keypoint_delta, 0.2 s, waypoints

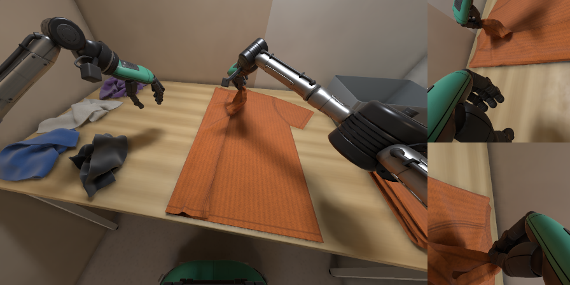R 116 300 598, 38 86 33, -56 -7 83, 0, tips 15 47 124, 21 52 126, 2 49 127, -12 47 122, -28 49 109. L -209 258 409, -9 98 16, -85 0 -52, 40, tips 15 -20 124, 21 -75 126, 4 -74 126, -12 -75 122, -28 -77 109. Base. Head 0 34. Camera 401, 0 74 67, 100 0 0

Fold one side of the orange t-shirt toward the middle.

R490492503500499501500499501t506540474i498474486m503485491r500501500l500501500 Lt500500500i500500500m500500500l500500500 B500500500
